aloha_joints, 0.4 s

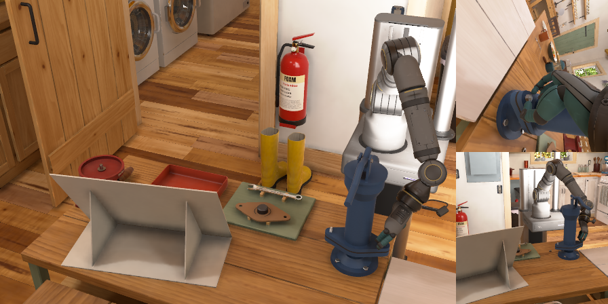R joints -7 34 21 109 98 -50 -87, 510 88 78, -3 -37 -93, 97 -23 6, 11, tips 14 23 90, 15 56 91, 6 38 57. Torso joints 565. Base. Camera 1649 198 1035, -77 -36 -53, -41 91 -2
[-0.129, 0.590, 0.372, 1.899, 1.717, -0.876, -1.519, 0.14, 0.014, 0.023, 0.090, 0.015, 0.056, 0.091, 0.006, 0.038, 0.057, 0.565, 0.000, 0.000, 0.000]

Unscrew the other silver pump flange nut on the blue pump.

[-0.322, 1.088, 0.295, 1.064, 2.177, -1.733, -1.335, 0.06, 0.014, 0.027, 0.090, 0.015, 0.051, 0.091, 0.006, 0.037, 0.063, 0.565, 0.000, 0.000, 0.000]
